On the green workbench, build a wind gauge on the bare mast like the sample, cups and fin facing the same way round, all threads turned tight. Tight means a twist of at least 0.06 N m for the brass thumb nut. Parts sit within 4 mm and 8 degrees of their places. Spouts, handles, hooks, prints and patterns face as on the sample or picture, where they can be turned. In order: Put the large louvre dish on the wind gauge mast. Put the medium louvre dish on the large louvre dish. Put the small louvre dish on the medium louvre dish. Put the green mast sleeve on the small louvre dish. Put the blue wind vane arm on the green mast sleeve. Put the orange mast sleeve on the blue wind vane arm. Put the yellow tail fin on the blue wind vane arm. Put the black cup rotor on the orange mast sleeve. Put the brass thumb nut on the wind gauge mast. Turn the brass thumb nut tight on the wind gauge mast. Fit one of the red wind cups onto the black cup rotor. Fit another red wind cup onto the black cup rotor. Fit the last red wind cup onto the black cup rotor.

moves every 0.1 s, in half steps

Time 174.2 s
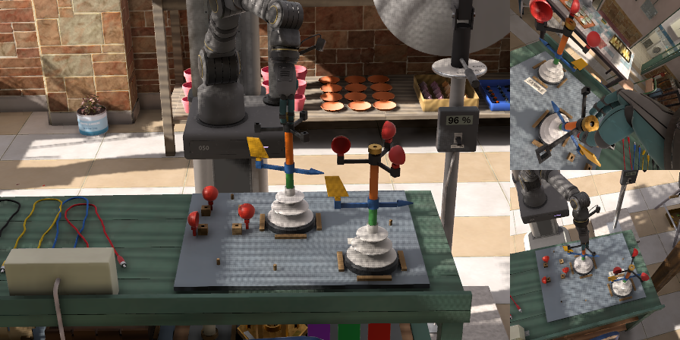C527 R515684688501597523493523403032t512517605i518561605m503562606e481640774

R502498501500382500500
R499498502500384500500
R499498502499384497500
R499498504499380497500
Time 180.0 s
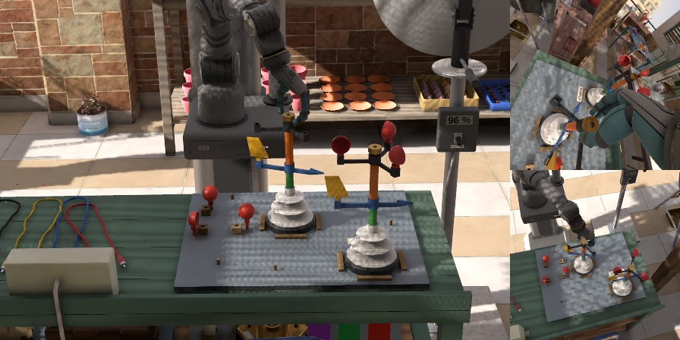C527 R515684689480597512584523451033t513516605i518562605m503562605e473644767

R497498503499404497500
R496500501499440497500
hold
hold
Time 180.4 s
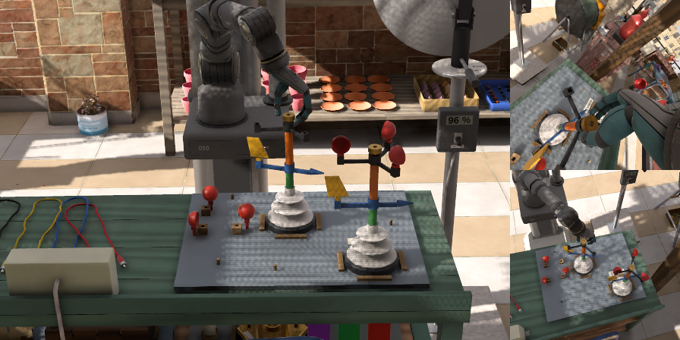C527 R515684689478598504596522482033t513516605i518562605m503562605e472649760

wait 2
Rt500504500i500498500m500498500
R500500500499504502500t500507500i500495500m500495500
R500500500500510500500
R500498500500520500500t500506500i500495500m500495500
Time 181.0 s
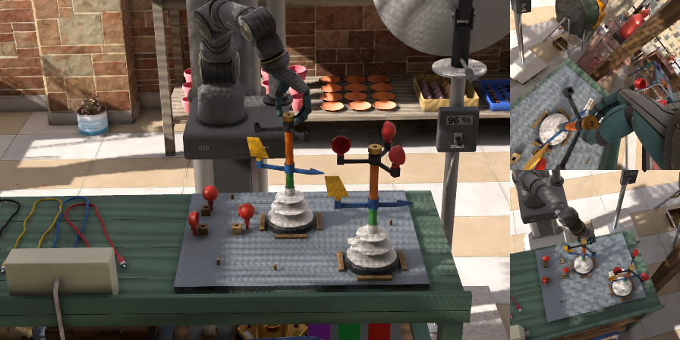C527 R515684689478597504595522480025t513520605i518558605m503559605e473649761

R498498499500542500500t500500499i500495500m500495500
R499498497500566500500i500501500m500495500
R499500497500590500500t501505499i500499500m500500499
R497498497500606500500t501511498i500496499m500500499
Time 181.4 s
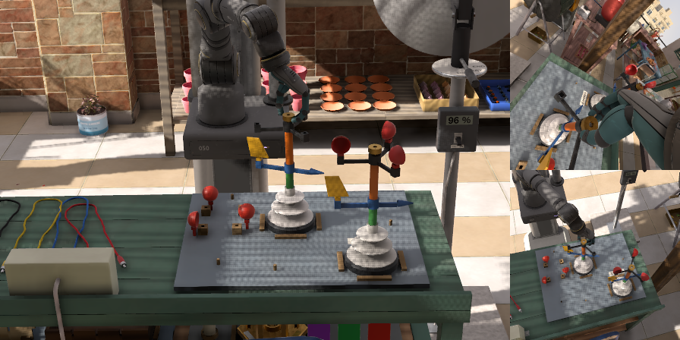C527 R515684689480597511585523452024t513520604i518557605m503556605e472645766

R497498497500614500500t501515497i500493498m500499499
R495498496500614500500t501512497m500497499
R496498494498612499500m500496499
R495498496498610499500
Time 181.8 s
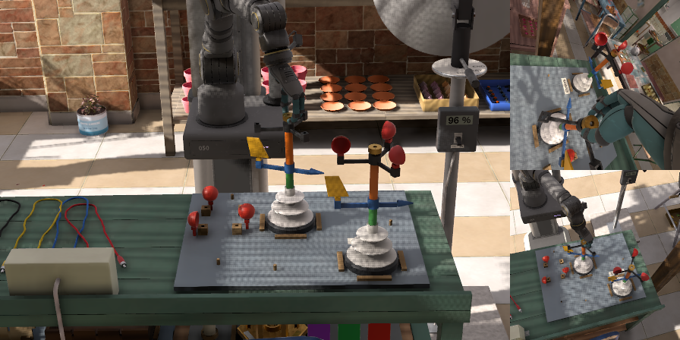C527 R515684689490597521540523411021t512523604i518556605m503557605e476640773

R495498496498612499500i499493498
R495498496500612500500
R492498498500616500500
R492498498500620500500
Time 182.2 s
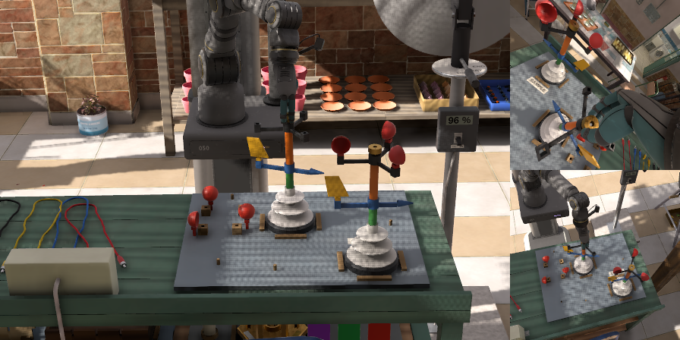C527 R515684688505597523481523405021t513522604i518556605m503557605e481640774

R492498499500626500500
R492498499499626502500
R493498502499616502500
R493498502499598502500
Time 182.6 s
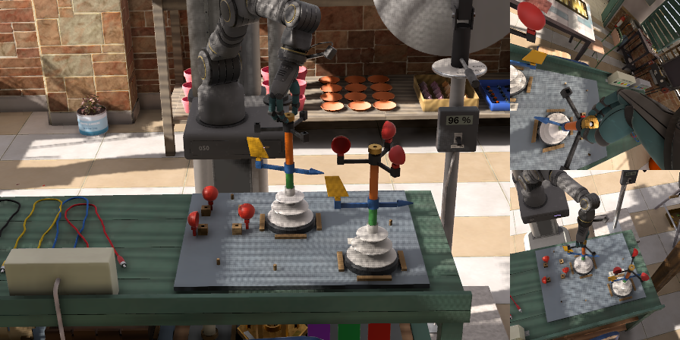C527 R515684688518597515424523439021t513522604i518556605m503557605e489646768

R495498503497566501500
hold
R496498501500512500500
hold
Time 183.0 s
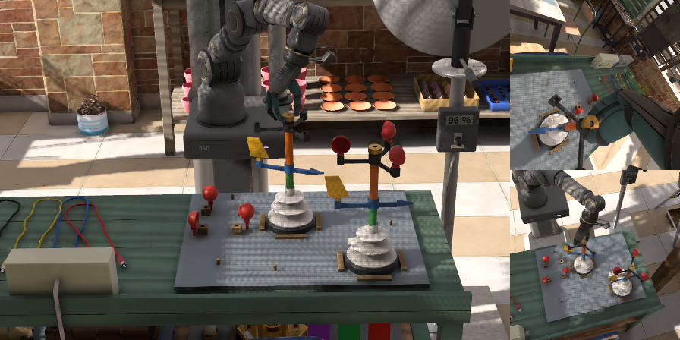C527 R515684688520598508410522463021t513522604i518556605m503557605e492650765

hold
R497498501
Rt500506499i500497499m500498499
R497498501500498500500t500501500i500500501m500500501
R497498501500488500500t500499500i500501500m500501500
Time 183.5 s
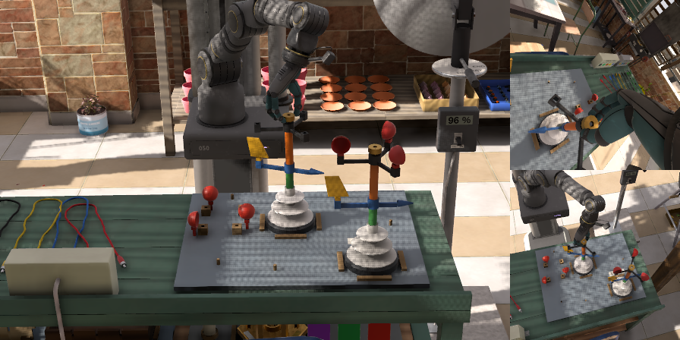C527 R515684688520597509410522462023t513521605i518557606m503557606e492651764

R498498499500474500500t500499500i500502500m500502500
R498498499500448500500t500498499i500502499m500503499
R501498498500416500500t500497500i500503500m500503500
R500498500497390501500t500496500i500503500m500503500
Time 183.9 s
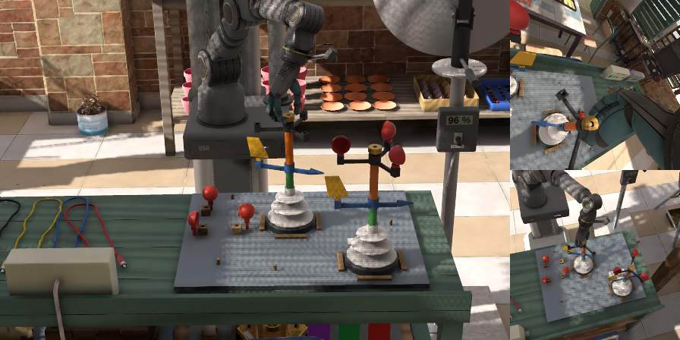C527 R515684688516597515426522436029t513519604i518560605m503560605e490646768

R502498501492376504500
R503498503488374505500
R503498503486376504500i500501500
R501500504485384501500
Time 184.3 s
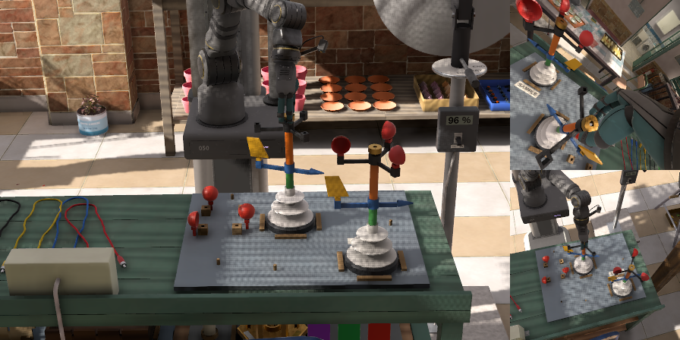C527 R515684689503599516485517403033t513516605i518561605m503561605e482638777

R501500504485392500500m501501500
R499498504486400498500e457488516
R499498502489406496500
R497498501490408497500
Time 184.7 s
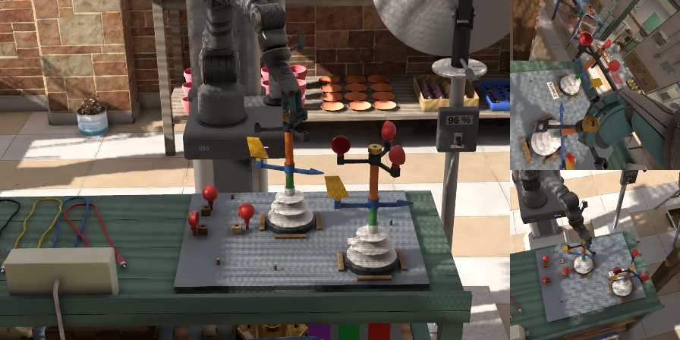C527 R515684689497600509540510409033t513516605i518562605m504562605e475636780

R497498501491408495500
R496498501493406496500
R496498501497404497500
R496500501499420497500
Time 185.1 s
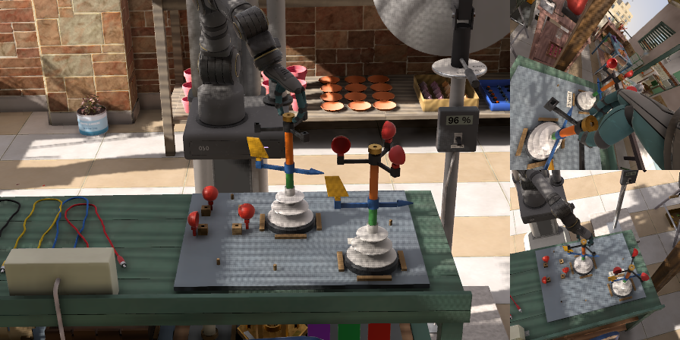C527 R515684689495600504580506440033t513516605i518562605m504562605e470638776

R498500499499448497500
hold
hold
hold
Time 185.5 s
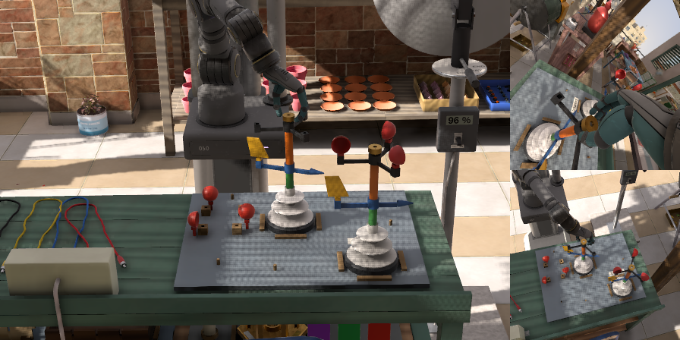C527 R515684689496600502589505454033t513516605i518562605m504562605e468640772

hold
Rt500503500i500497500m500497500
R498500499500504500500t500505500i500495500m500495500
R498500499500510500500t500505500
R498498499500520500500t499505500i500495500m500495500
R498498499502538501500t499504500i500495500m500495500
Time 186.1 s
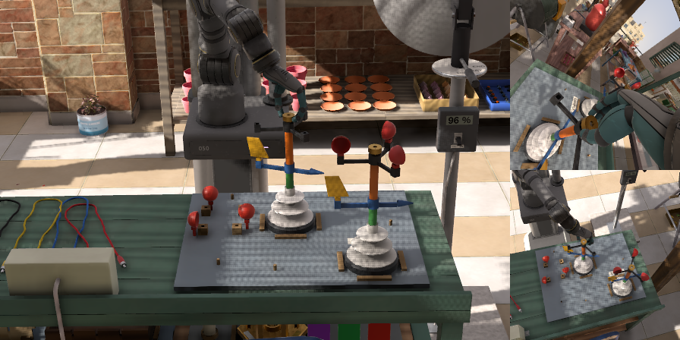C527 R515684689496600503586505450024t513521605i518557605m504557605e468640773

R498498499500556500500t499500500i500495500m500495500
R498500499500574500500t501505499i499498499m500499499
R498500499500582500500t501510497i499495498m500498498
R498500499500586500500t502515496i499493497m500497498
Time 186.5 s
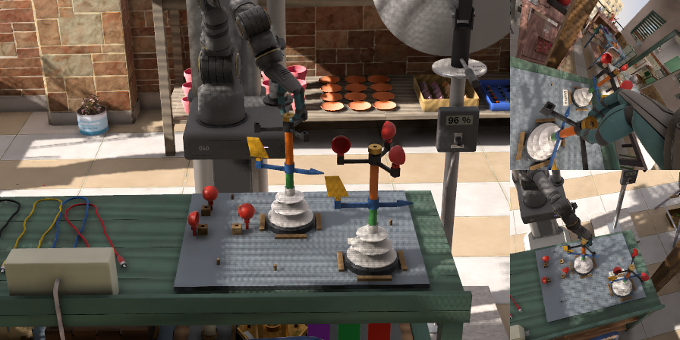C527 R515684689497600505563506423021t513522604i518555605m504556605e471636779

R498498499500584500500
R498498499498582499500i500491498m500495499
R498498499498578499500t501512497
R497498497498576499500
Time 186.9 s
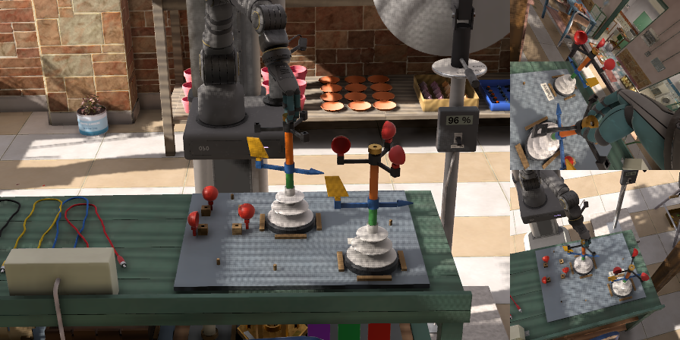C527 R515684689499600506522506403020t513524604i518555605m504557605e476635783

R497498497500574500500
R496498499500574500500
R496498499500576500500
R496500499500574500500
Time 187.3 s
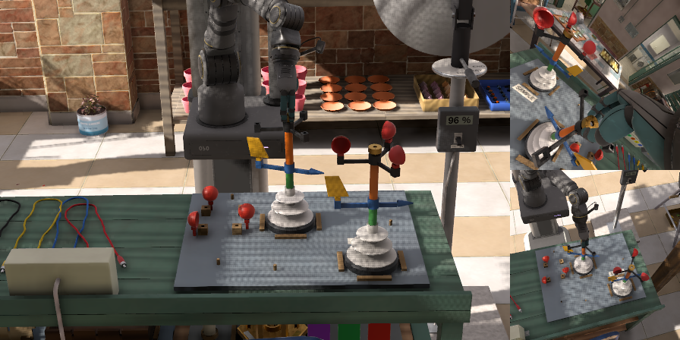C527 R515684689501600506481506402020t513523604i518555605m504556605e480636782

R498500499500570500500
R498500499500560500500
R498500499499550502500
R497500501499532502500
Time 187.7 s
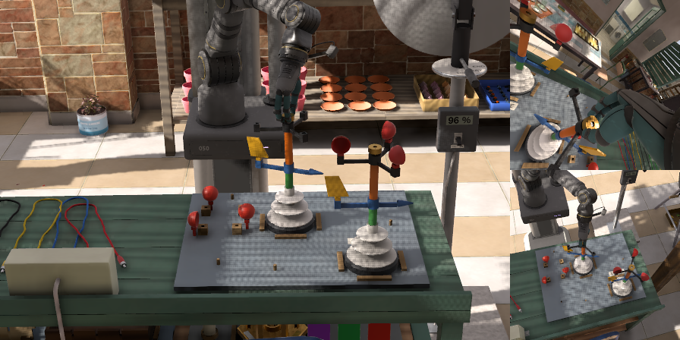C527 R515684688503600505448506415020t510523604i519554605m504557606e485639777

hold
R497500501500506500500t506513497i499493498m500493498
hold
Rt508513497
hold
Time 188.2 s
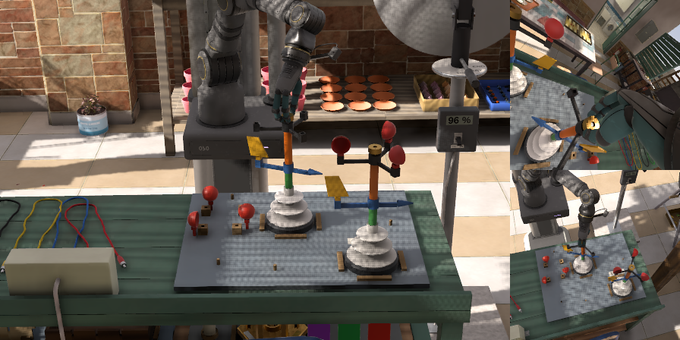C527 R515684688502600504442505418020t510523604i519554605m504558606e486639776

R497500501501508498500t508516495i498491497m500492497
R498500499501518498500t508517495m500491497
R498500499500530500500t509517495i499490497
R498500499500540500500
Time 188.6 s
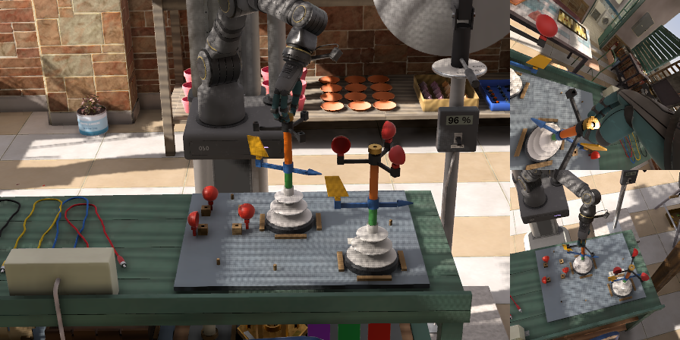C527 R515684688503600504435505424020t509523604i518553605m504557605e487640775

R498500499500540500500i499491497
hold
hold
Rt511517495
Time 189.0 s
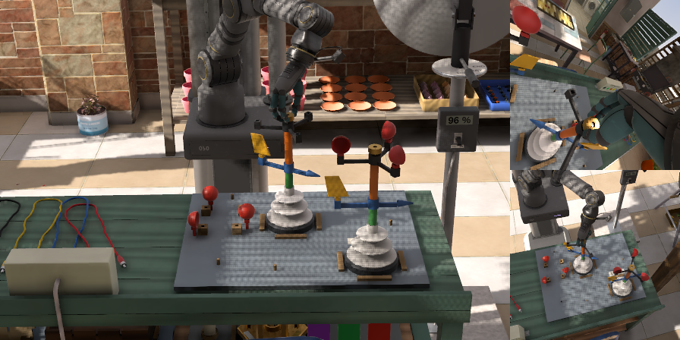C527 R515684688504600504425505434020t509523604i518553605m504557605e490643772

hold
hold
R497498501500496500500
R497496501500490500500t511518494
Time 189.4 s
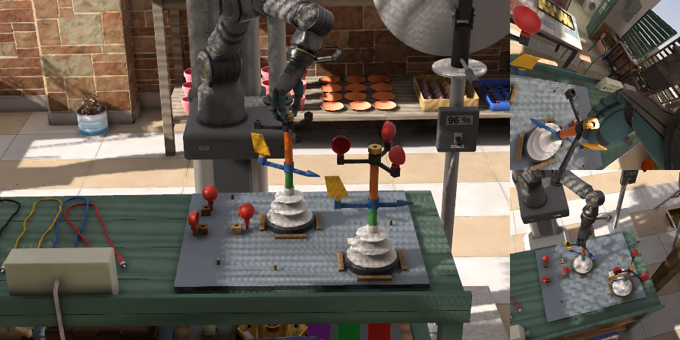C527 R515684688504600504426505433020t510523604i518554605m504557605e490643773

R498494499500488500500
R498490499500488500500
R498490499500492500500
R498488499500494500500
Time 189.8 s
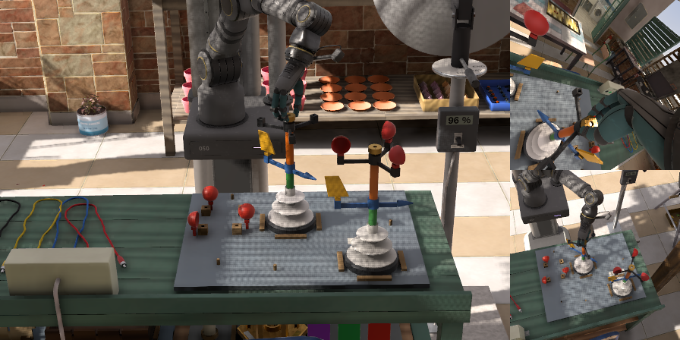C527 R515684688503600504430505429019t517523604i518555605m503555605e488642774

Rt504517494i499489496m500494497
Rt501516495
hold
Rt498515495m500496498
hold
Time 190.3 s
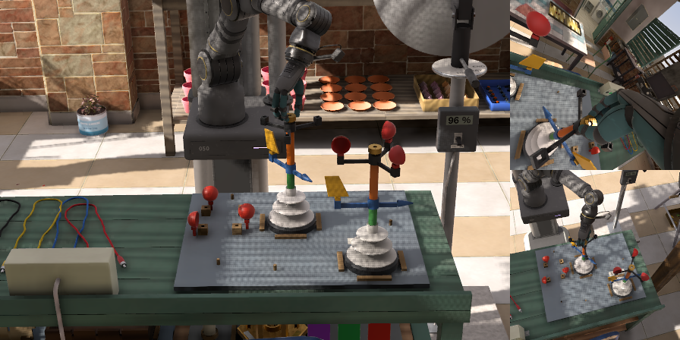C527 R515684688503600504431505428018t519524604i517555605m503554605e488642774

Rt497516495
R495490503
R495488503498496499500
R495488503498488499500t497515495m501495498
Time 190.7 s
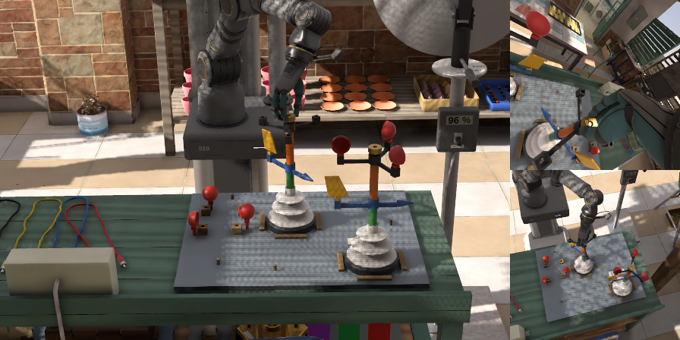C527 R515684688503600504431505428019t517524604i517555605m503555605e488642774

R494488504500480500500
R494488504501470498500
R494490504501462498500
R497490503501454498500
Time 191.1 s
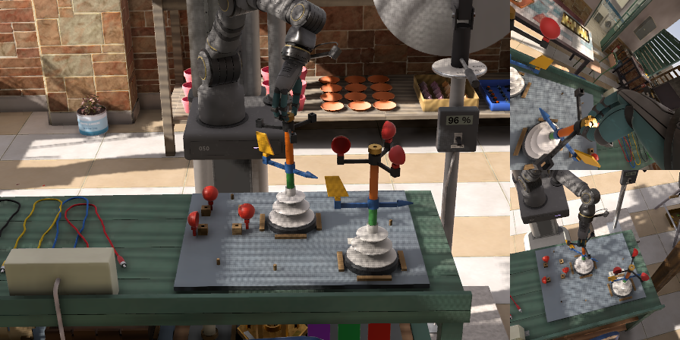C527 R515684688503600505442506419019t515524604i517555605m503555605e486639777

R497490503500448500500
R497490503500446500500t498515495
R495490503498448499500
R497490503498456499500
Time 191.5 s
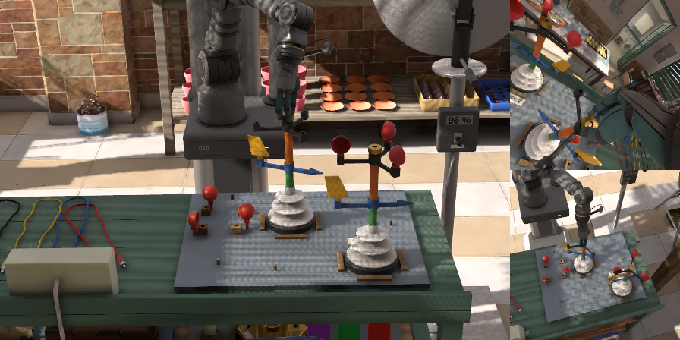C527 R515684689501600506468506405019t514524604i517555605m503556605e481636781

R497490501498466499500
R497490501500476500500
R497490501
hold
